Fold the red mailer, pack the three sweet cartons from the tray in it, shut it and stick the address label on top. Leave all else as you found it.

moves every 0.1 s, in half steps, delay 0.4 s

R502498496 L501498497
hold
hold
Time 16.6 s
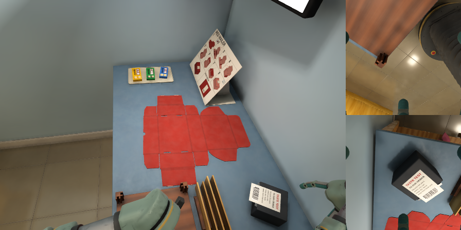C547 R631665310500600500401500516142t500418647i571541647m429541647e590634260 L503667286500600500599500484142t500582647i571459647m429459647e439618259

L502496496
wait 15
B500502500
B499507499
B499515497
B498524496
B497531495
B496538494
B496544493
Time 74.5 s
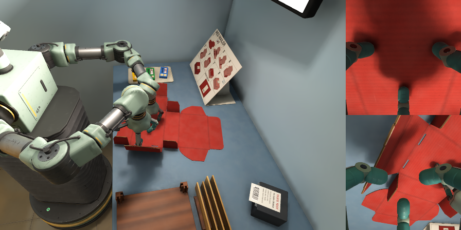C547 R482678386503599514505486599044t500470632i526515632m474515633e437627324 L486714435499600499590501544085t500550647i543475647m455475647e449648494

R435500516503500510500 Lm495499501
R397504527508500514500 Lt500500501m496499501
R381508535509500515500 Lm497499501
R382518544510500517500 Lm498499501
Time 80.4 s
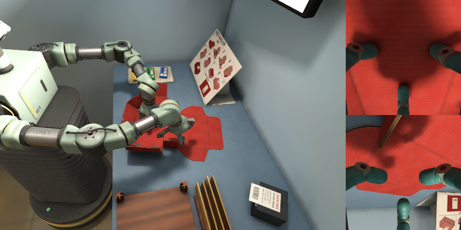C547 R527699406530590532495468595044t500469633i526515633m474515633e448646355 L486714435500600500589500545077t500547646i540477645m460477645e449648494

R462458502
R452456506499498503500
R441460508499496503500t500501499
R434466510497490499500
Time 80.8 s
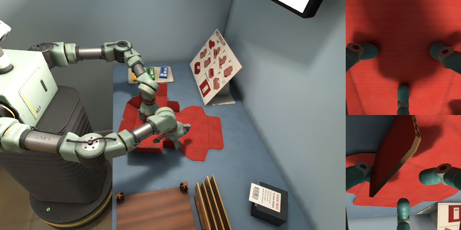C547 R523706406530590532496468595044t500469633i526515633m474515633e447652350 L486714435500600500589500545077t500547646i540477645m460477645e449648494

R426476510496488498500
R420484511493486497500
R419496509492484495500
R417504510493482492500
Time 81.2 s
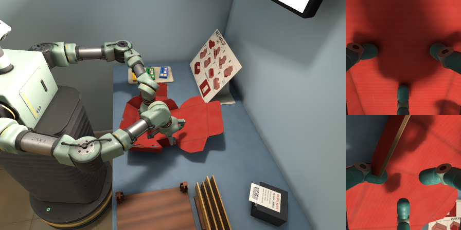C547 R514698407529590532492469595044t500470633i526515633m474515633e445647341 L486714435500600500589500545077t500547646i540477645m460476645e449648494

R421516508493480488500
R427524507494482487500
R448526503497486490500
R473524502
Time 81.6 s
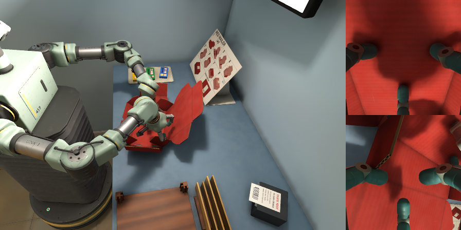C547 R501696409530590531482473595044t500470632i526515633m474515633e443645334 L486714435500600500589500545077t500547646i540477645m460477645e449648494

R491522501500498500500t500499501
R498520501 L496530505t500491498i493504499m506503501
Rt500497502 L496506505500506500500t500480495i479512495m519511497
Rt500496503 L499478505499510498500t500468489i465520486m534520489
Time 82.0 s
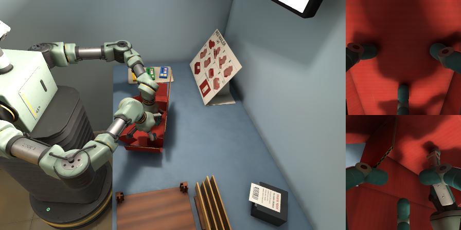C547 R492699410533589531472478593043t500471631i526515633m474515633e441646329 L486714435500600500589500545077t500547646i540477645m460477645e449648494

L497448511498516497500t500467484i461522477m544524479
R500516500t500495504 L494420513495522496500t500480487i475514481m530517482
Rt500494505 L486412520491528496500t500516503i515491499m487492496
Rt500493505 L487438517492524498500t500518501i520486503m480486501
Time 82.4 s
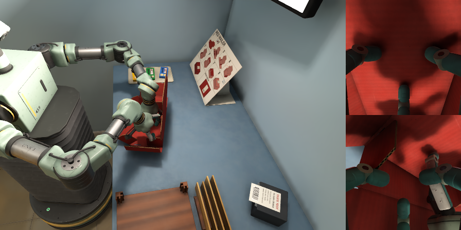C547 R491699410534589530472479594042t500473630i526515633m474515633e441646329 L486715435500600499590500543055t500534643i529484643m466481644e449648494

Rt500492505 L492466510t500516500
Rt500492505 Lt500506498i510494501
Rt500492505
R499498498500500500500t500491505 Lt500501500
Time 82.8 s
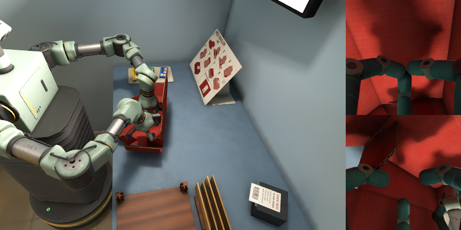C547 R492699410534589530472479594042t500473631i526515633m474515633e441646329 L485703438502600496595500531014t500520636i511494630m489495631e448641499

Rt500491505
R500500500 Lt500499499
hold
hold
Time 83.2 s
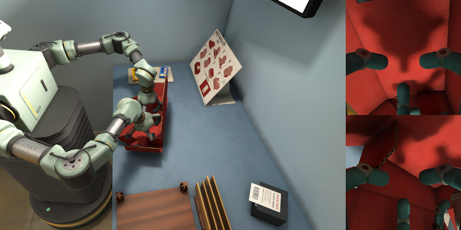C547 R491699410534589529472480594043t500471632i526515633m474515633e442646329 L484701438502600494596500527044t500531634i526485632m474485633e447639501

Rt500498502
Rt500499501
Rt500500501
R501516497504500502500t500501500 L494488506500504500500
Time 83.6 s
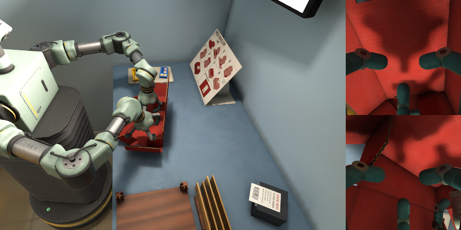C547 R491698410534589529472480594047t500466635i526515633m474515633e442645329 L485701438502600494596500527044t500530633i526485632m474485633e447639501

R501526497505498504500 L488474512497510499500
R500530496506498506500t500499500 L482454520493522500500
Rt500497501 L476440526488532500500
L468440531486540499500
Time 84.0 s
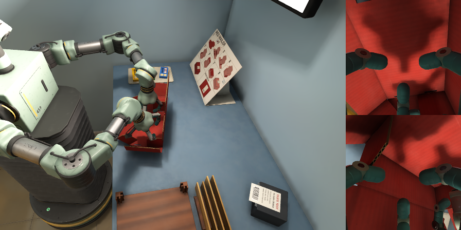C547 R492698410534589529472480594045t500468634i526515633m474515633e441645329 L484700438502600494596500527044t500530633i526485632m474485633e446639502

Rt500495504 L459450532484542496500
Rt500494505 L449470531482542494500
L439490530481540493500
L433502529481540493500
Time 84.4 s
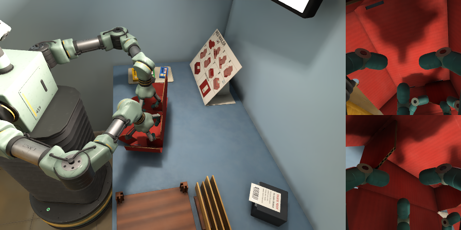C547 R492699410533589530472479594042t500473630i526515633m474515633e441646329 L481692442501599489599501511044t500530633i526485632m474485633e443635509

L431508528481540493500
L431510528480542491500
L431510528480540491500
Rt500493504 L445508522484532493500
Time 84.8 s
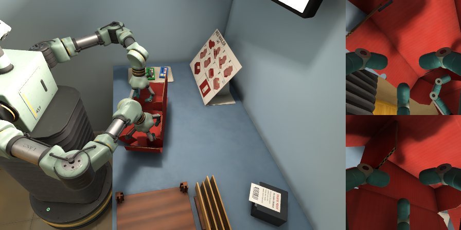C547 R492699410534589530472479594042t500473630i526515633m474515633e441646329 L471688447501598478599496487044t500530633i526485632m474485633e436636521

hold
hold
hold
L501498497
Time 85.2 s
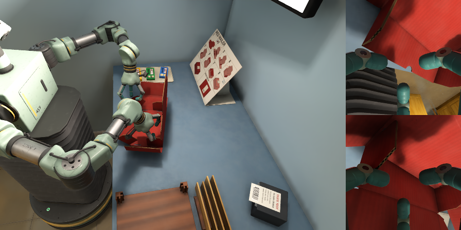C547 R492699410534589530472479594042t500473630i526515633m474515633e441646329 L461690452500595468594489467044t500530633i526485632m474485633e430640531

hold
hold
hold
Rt500494505 L500498500
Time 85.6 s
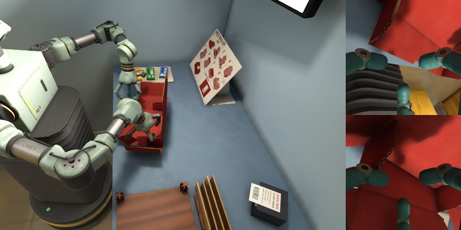C547 R491699410534589530472479594043t500472630i526515633m474515633e441646329 L458690453499594466592488463044t500530633i526485632m474485633e427642535

hold
Rt500495504
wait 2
L504516495498502501500
L509534492497504499500
L513540490
L517530494
L532512495498494497500
L548500494495486496500
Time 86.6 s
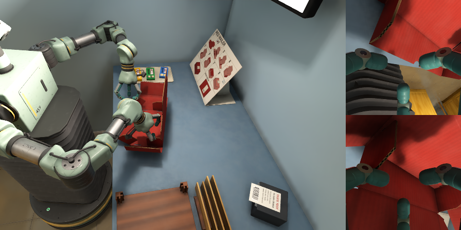C547 R492699410534589530472479594042t500472630i526515633m474515633e441646329 L458691453498594465592488462044t500530633i526485632m474485633e427643534

L561496493494474494500
L564498494495466496500
L562502498495460499500i503501502
L558506500494456501500
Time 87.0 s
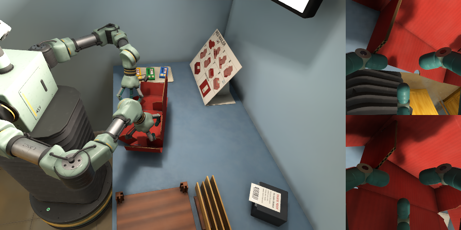C547 R492699410534589530472479594042t500472630i526515633m474515633e441646329 L462696452499593464592486463043t500530633i525484632m474485633e428645533

L552510501493456504500i504501503
L546512502494456506500
L541512506495458510500i505500503
L536514506494458513500
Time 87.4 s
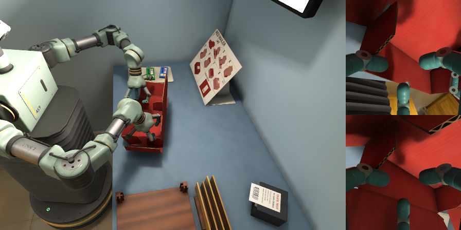C547 R492699410534589530472479594042t500472630i526515633m474515633e441646329 L471695451507592462596484479043t500530633i524485631m474485633e429646531

L532514506492460517500
L527514507493460519500
L523514507494462525500i504498502
L518514506496466528500i505498502
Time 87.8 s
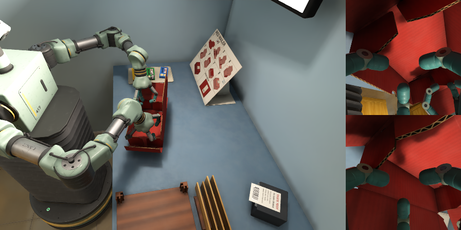C547 R492699410534589530472479594042t500472630i526515633m474515633e441646329 L481696452514592463599488507043t500530633i525486632m474485633e431648529

L515512505496470533500
L510512505498476532500
L507516503498484524500
L501520502i504499502
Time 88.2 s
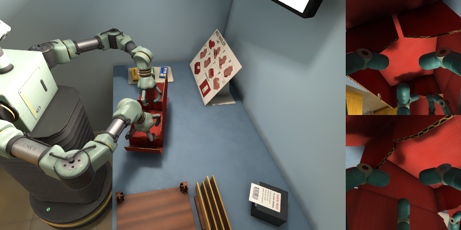C547 R492699410534589530472479594042t500472630i526515633m474515633e441646329 L485698453511592463595501530043t500530633i525486632m474485633e433649527

L500518500
hold
Rt500494504
L497516499
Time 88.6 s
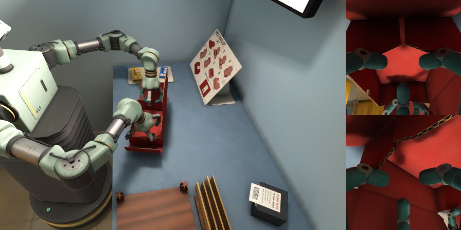C547 R492699410534589530472479594042t500472630i526515633m474515633e441646329 L487699454500593463589517542044t500530633i526485632m474485633e436649523

Lt500501501
R499516498
R497482490502502508500 L497518499t500502501i505500503
R491444482498504513500
R489420462495510519500 L497520499
R481414446491516524500t500501500 L496520500
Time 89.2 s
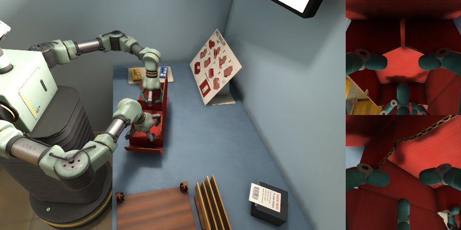C547 R492699410534589530472479594042t500472630i526515633m474515633e441646329 L487700454500593463589517542044t500529632i526484632m474485633e436649523

R479428431487520529500t500503499 Lt500503502
R477440420484522531500 Li505501504
R481456411485520530500 Lt500504502
R482472401486518527500
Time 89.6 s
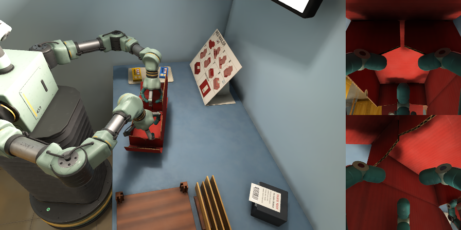C547 R490690404526593526478479595046t500467634i526515633m474515633e441638328 L487700454500593463589517542044t500529632i526484632m474485633e436649523

R486492392490514522500 Li505501504
R488508383493512519500 Li505501504
R488518381493512516500 Lt500504502
R489526385492510514500 Li505501504
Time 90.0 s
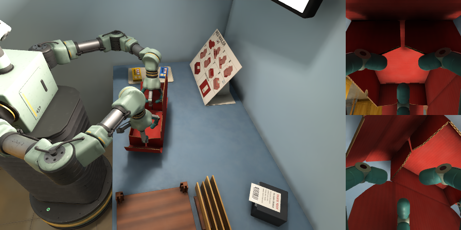C547 R486682392514598517492484598044t500470633i526515633m474515633e438630325 L487700454500593463589517542044t500529632i526484632m474485633e436649523

R493548411493508511500
R494574440495506508500
R498602471
R500614493 Li506501504
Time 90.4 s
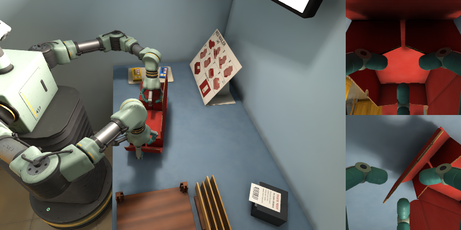C547 R483684369503599511502489599044t500470633i526515633m474515633e431629313 L487700454499593463589517542044t500530632i526485632m474485633e436649523

R502610508497500499500 Lt500504503
R503596524
R504564549500500500500
R507532569503500501500
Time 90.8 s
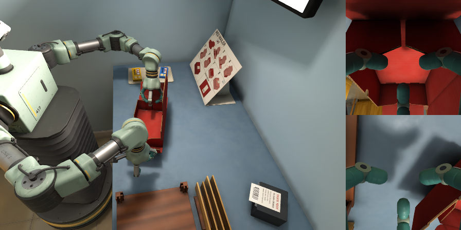C547 R482699361500600509505491599044t500470633i526515633m474515633e430637309 L487700454499593463589517542044t500530632i526485633m474485633e436649523

R507496569509500499500
R505470558513500499500 Li506500503
R502452553516500500500
R500444554516500500500 Lt500504502
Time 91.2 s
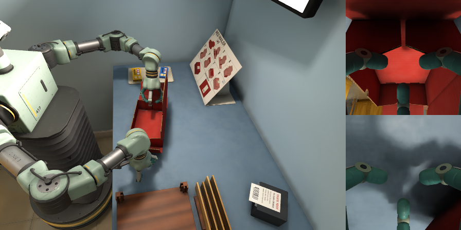C547 R483712368500600509505491599044t500470633i526515633m474515633e433645314 L487699454499593463589517543044t500530633i526485633m474485633e436649523

R501450556514500501500
R503464552512500500500
R504474549509500499500
R505478546509500499500
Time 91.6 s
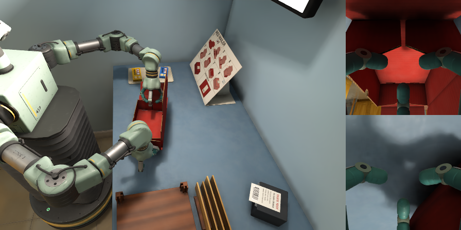C547 R484707377500599516505484599044t500470633i526515633m474515633e435645316 L487699454500593463589517543044t500530633i526485633m474485633e436649523

R504480549512500500500
R502484553516500500500t500498500i502501501m498502501
R501486551518500499500
R500486547518500499500t500497501i504502503m495504503e507512512
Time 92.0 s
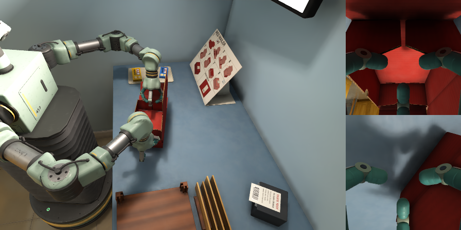C547 R484701386500597523505477597044t500470633i526515633m474514633e437643319 L487700454500593463589517543044t500530633i526485633m474485633e436649523

R499490545516500500500t500498502m495505504e508506514
R500494547513498499500t500498502i505505505m494506505e510508520
R500502547t500498503i505506506m494507506e511512526 Li505500503
R499514545t500498502i506506505m494508506
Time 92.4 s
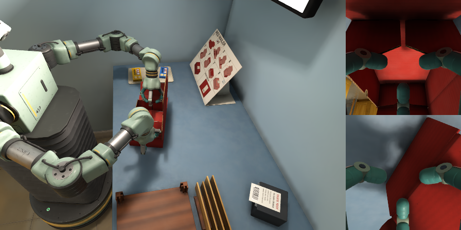C547 R485698394501595532505468595046t500468633i527515633m473515633e438645322 L487699454500593463589517543044t500530633i526485633m474485633e436649523

R501528532497500502500i505506504
R500538519492500502500t500500499i502503501m498503501
R500544504487500501500i501501499m500500499
R498544497484500500500t500502497i497497496m503497496
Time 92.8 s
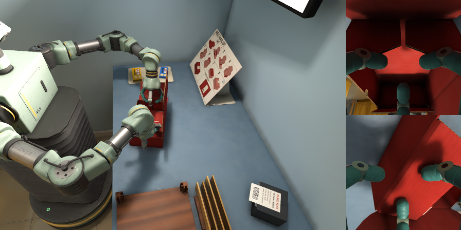C547 R485696402502592539504461592056t500465637i531518638m468519638e440646325 L487699454500593463589517543044t500531633i526485633m474485633e436649523

R498544492481500500500t500503499i497496500m504496500
R500540488481500500500t500508497i488491497m512490497
R500528488t500514494i480486492m521486492
Rt500518491i474484486m526483486
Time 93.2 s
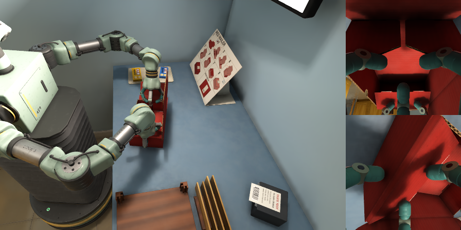C547 R485703404501594534504466594059t500466635i532521637m467521638e442648329 L487699454500593463589517543044t500530633i526484633m474485633e436649523

Rt500512493i481487483m520488483 Lt500503502i506502503
Rt500491502i515507502m485507501
Rt500486504i523510506m477510505
Rt500485504i527511507m473511506
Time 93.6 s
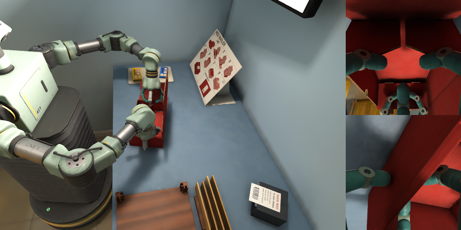C547 R485708403501597526504474596030t500476631i519512633m481512634e442648332 L487699454500593463589517542044t500530633i526484633m474485633e436649523

Rt500494502i519507503m481508502
Rt500501500m489504501 Lt500502502
Rm499500501 Li506503503
Ri501499500m508497500
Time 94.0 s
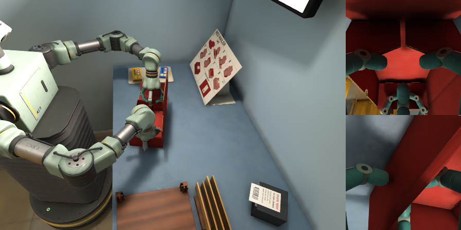C547 R485708403501597526504474597051t500466633i529518633m471517633e442648332 L487699454500593463589517543044t500530633i526484633m474485633e436649523

R500500500498500497500i497497501m510496500
R502498496495496484500i494497500m510495499 Lt500502502
R503498493493494469500t500500501i491496500m508495499
R505496492492492460500i491496499m506496499
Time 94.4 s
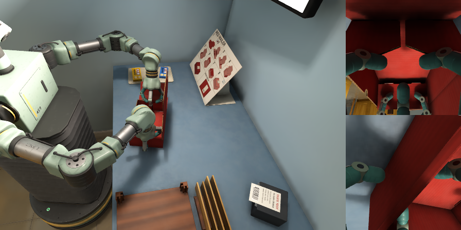C547 R485708402501597526504474597063t500467634i539521634m464521634e442648332 L487699454500593463589517543044t500530633i526484633m474485633e436649523

R505494492491492459500t500498502i494496502m499500503 Li507504503
R505492492491494461500t500498502i496496503m496502503
R505490492491496466500t500498502i497496503 Lt500501502
R505492492490500469500m497501501
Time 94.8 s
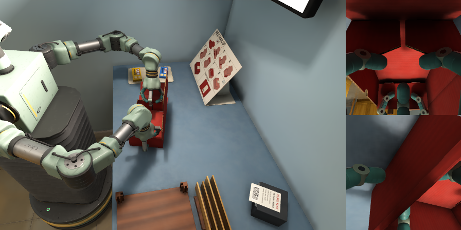C547 R486708402513596523498478597051t500467634i533520634m474516633e441647329 L487699454500593463589517543044t500530633i526484633m474485633e436649523

R504490491488502470500t500498503i500496504m496502504
R505488490487504468500t500497503
R504486488487506468500t500497504i503496506m495503506
R504486488490508471500t500496504i503495505
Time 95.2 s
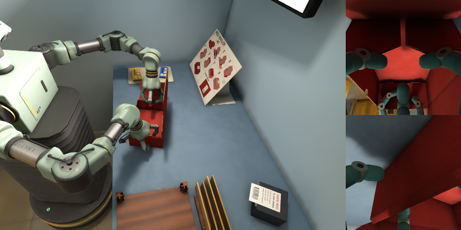C547 R487706401533593518491484598055t500465637i531521638m470517636e440645326 L487699454500593463589517543044t500530633i526485633m474485633e436649523

R503486489491510477500t500497504i503494506m496502505 Li506504503
R502488487494512483500t500496505i504493506m497502505 L497524499498500501500
R499490487499516487500t500495504i503492504m497502504 Li505504502
R499494482505522490500t500494503i504492502m497502502
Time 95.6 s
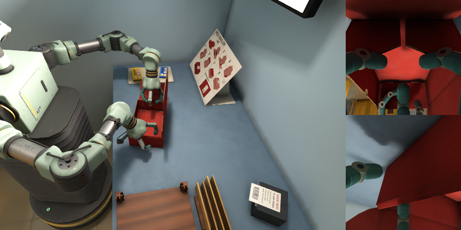C547 R488703399550586511492492599066t500461641i535524644m465520642e440642326 L487699454500593463589517543044t500530633i526485633m474485633e436649523

R497498480510528494500t500494501i505493500m496502500
R496502479512532500500t500495500i504492499m496502500
R496504479511532507500t500496500i504492498m496502500
R496508482508526514500i503491498
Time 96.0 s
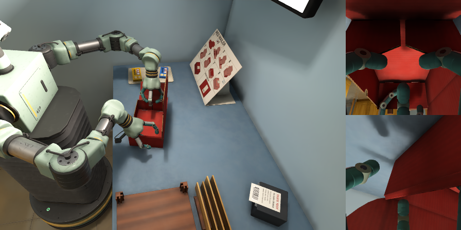C547 R488701398557582506498494600076t500456646i541526650m461523647e440641327 L487699454500593463589517543044t500530633i526485633m474485633e436649523

R495512484503516517500i502490498 L496522500t500505504i510502506m496497503
R490518487499504522500i501489498e500500500 L496520500t500507506
R486524488494494525500i500488498 L497518499t500508506i511501507m496498503
R486530485491486527500i500488498 L498518501t500508504i512500506
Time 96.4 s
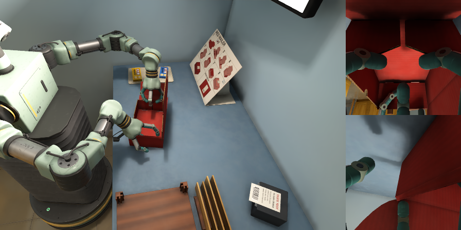C547 R488701395557582502518485597087t500450647i546529648m457525647e440643326 L487699454500593463589517543044t500530633i527484633m474485633e436649523

R488536484488482526500i501487498m505498501 L500518500t500508503i513499505
R492538484487482524500i502486498m509497501 L500518500t500508502i513498505
R492538484488486523500i502485498m514496502 Li514497505
R492536486494496520500i504485499m518493503 Lt500508501i514496505
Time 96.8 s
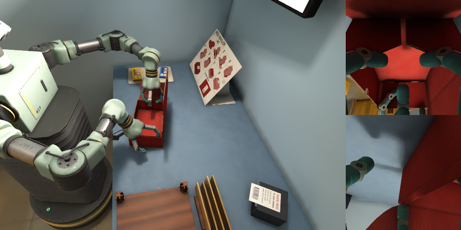C547 R486702395551586502519486597091t500449647i545529647m450528646e440642326 L487699454500593463589517543048t500532636i527486635m470483636e436649523

R491536489496506521500i504486499m522491503 Li515495505
R490534492500512519500i505487499m524488502 Li515494504
R493518492501512513500m517488500 Lt500506501
R492514491501510509500i503491500m514489499 Lt500507502
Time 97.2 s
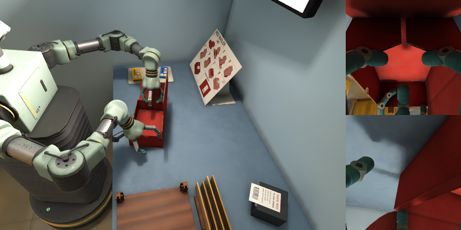C547 R485703394545589503511491599095t500449647i542526646m442532644e440642326 L487699454500593463589517542051t500534637i528486636m470483636e436649523

Rm510486499 Lt500507502i515496504
Rm507485499
R494508490i502493500m505485499 Lt500506501i516495503
Ri502494501m504484499
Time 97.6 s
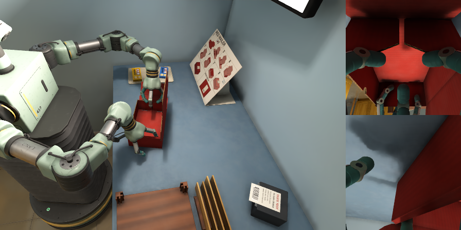C547 R484707395539592503516490598085t500449647i545521645m460531647e440644327 L488699453499593463589517542052t500535635i529483637m470483636e436649522

Rm503484499 Lt500505501
Ri500498501m502484499 Li517495503
Ri499499500m501484499
R494506494500508507500m501483499 Lt500504502
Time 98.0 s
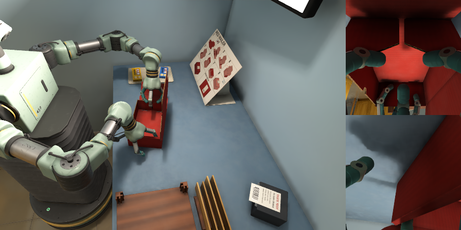C547 R484707395538592502517490598084t500449647i546520646m462530647e441644327 L488699453499593463589517542053t500535635i529483636m470483636e436649523

R491502505502516515500i500498500m500483499
R492496507503518524500i500499500m501484499
R495492503503514531500i498504500m501484499 Li518495504
R498490497501510537500i498506500m501484499 Lt500503502
R499490494501506537500m501484499
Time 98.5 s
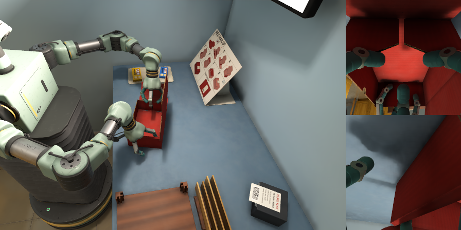C547 R484707395536593502519491598084t500449647i546519647m460529647e441644328 L488699453500593463589517542053t500535635i529483636m470483636e436649523

R500492496500496531500m500484499 Lt500503501
R501494495499482517500
R503498493499470505500i500501500m500485499 Li519495504
R506498494497464499500 Lt500503501
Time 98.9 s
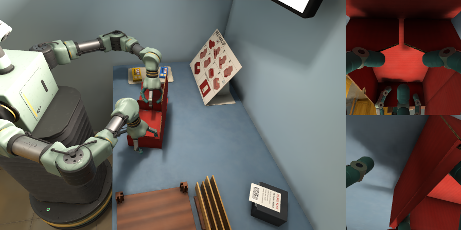C547 R483706397519598502525493597084t500449647i544524647m458526647e442643332 L488699453500593463589517542053t500535635i529483636m470483636e436649523

R506496494497470488500m500489499
R505490497497478476500m499491499 Lt500502501
R503486498499488463500 Li520495504
R503484498499496456500m497494499
